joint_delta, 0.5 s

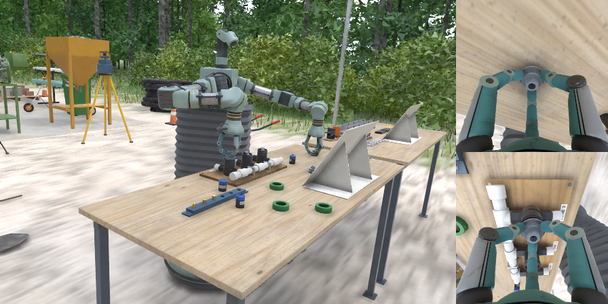R joints 104 119 -102 126 -133 118 28, 170 -540 108, -4 3 -100, -50 86 5, 32, tips 0 -21 145, 22 12 146, -22 14 147. L joints 76 6 -85 62 -136 104 -34, 579 10 24, 0 0 -100, 54 -84 0, 32, tips 0 23 146, 21 -12 146, -21 -12 147. Torso joints 347. Base. Camera 352 -2026 484, -13 96 -24, 99 14 6

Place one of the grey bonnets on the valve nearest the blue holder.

R503501488499499488506485t500505499i491496497m508495497 L500500500499500500500485t500494498i492503497m511507495 B500500500
